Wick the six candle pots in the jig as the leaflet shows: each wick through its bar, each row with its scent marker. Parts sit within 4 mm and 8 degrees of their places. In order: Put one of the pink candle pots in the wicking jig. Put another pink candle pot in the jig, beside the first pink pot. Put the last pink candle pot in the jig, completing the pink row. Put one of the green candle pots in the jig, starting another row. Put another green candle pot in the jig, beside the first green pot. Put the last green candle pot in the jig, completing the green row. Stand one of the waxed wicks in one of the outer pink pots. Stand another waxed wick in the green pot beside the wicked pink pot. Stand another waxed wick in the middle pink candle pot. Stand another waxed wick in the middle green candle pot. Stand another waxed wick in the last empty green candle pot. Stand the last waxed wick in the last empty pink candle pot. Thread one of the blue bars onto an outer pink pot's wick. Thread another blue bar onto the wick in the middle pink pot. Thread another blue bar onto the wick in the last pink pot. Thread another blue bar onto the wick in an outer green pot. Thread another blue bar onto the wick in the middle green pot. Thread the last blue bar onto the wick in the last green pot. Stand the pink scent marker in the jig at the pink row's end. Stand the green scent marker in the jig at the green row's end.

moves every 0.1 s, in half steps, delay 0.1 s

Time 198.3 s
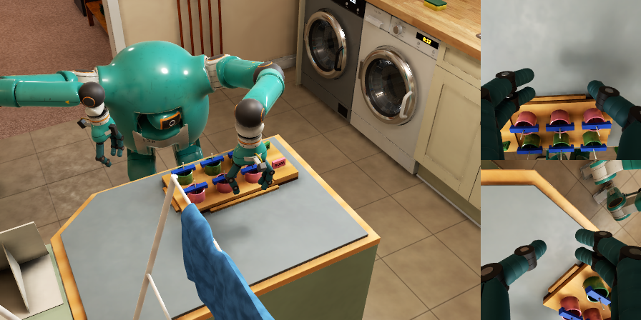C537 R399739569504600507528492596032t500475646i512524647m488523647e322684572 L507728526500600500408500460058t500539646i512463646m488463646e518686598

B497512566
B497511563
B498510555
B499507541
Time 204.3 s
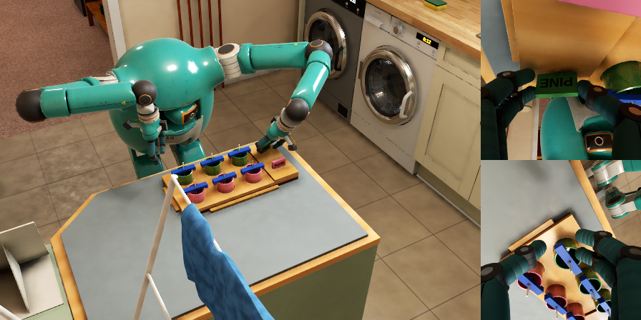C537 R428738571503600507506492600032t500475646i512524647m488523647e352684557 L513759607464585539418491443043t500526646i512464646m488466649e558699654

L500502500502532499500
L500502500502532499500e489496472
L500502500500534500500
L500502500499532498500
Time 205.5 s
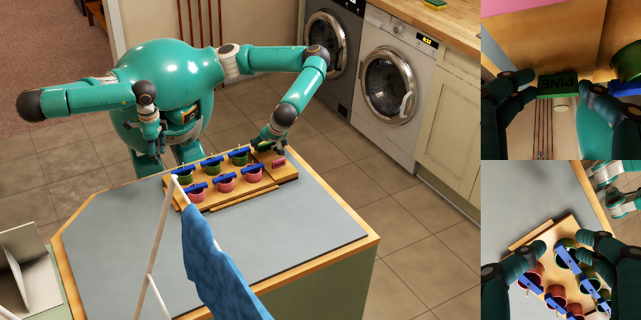C537 R428738571503600507506492600032t500475646i512524647m488523647e352684557 L512759607478585548404491472045t500528647i512464646m488467648e555699646

L503490501t500504500i500496500m500496500
L500470500t500504500i500495500m500495500
L500450500497500499500t500510499i500495500m500497499
L499440503487500494500t500508498i500498500
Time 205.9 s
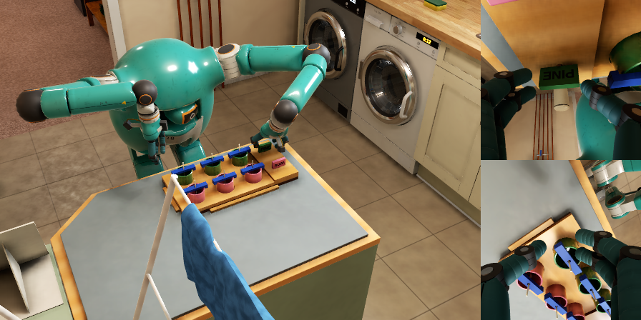C537 R428738571503600507506492600032t500475646i512524647m488523647e352684557 L513753607479585548404492472055t500533647i512460646m488462648e555697647

L499438504473500488500t500505498i500502500m500501498
L497438505460500481500t500500499i500505500m500501499e505456555
L497442505453500479500e503456560
L497448505456500481500
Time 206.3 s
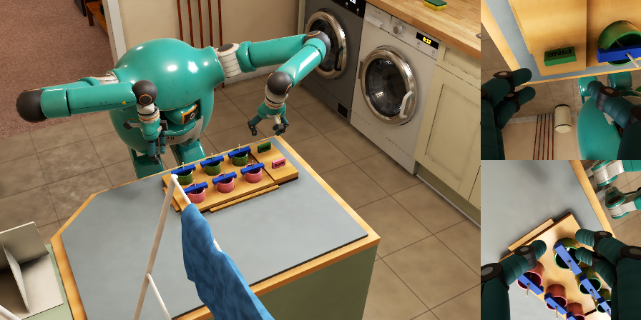C537 R428738571503600507506492600032t500475646i512524647m488523647e352684557 L513741607490597523404496474058t500538645i512462646m488463647e556688658

L497454505463500483500
L499464503473500488500
L498474501483500493500
L500486500
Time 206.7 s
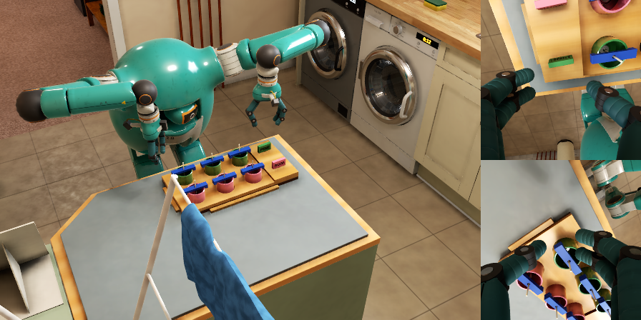C537 R428738571503600507506492600032t500475646i512524647m488523647e352684557 L512733607500600501403500474057t500537645i512463646m488463647e556685666

L500494500497500499500
hold
hold
hold
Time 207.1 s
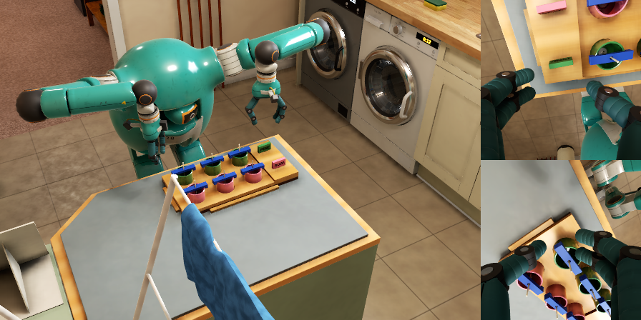C537 R428738571503600507506492600032t500475646i512524647m488523647e352684557 L512732607500600500403500474057t500537645i512463646m488463647e556685667

hold
hold
hold
hold
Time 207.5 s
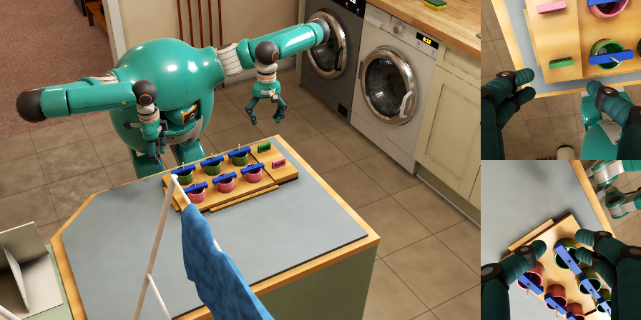C537 R428738571503600507506492600032t500475646i512524647m488523647e352684557 L512732607500600500403500474057t500537645i512463646m488463647e556685667

hold
hold
hold
hold
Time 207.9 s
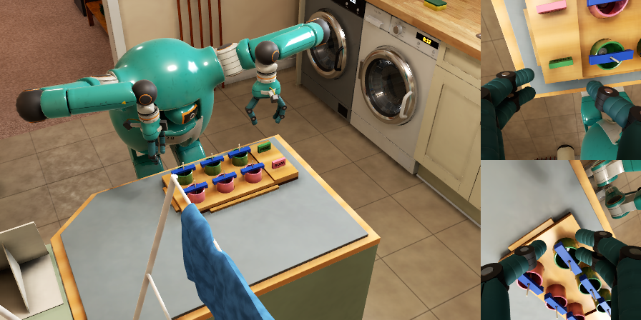C537 R428738571503600507506492600032t500475646i512524647m488523647e352684557 L512732607500600500403500474057t500537645i512463646m488463647e556685666

done
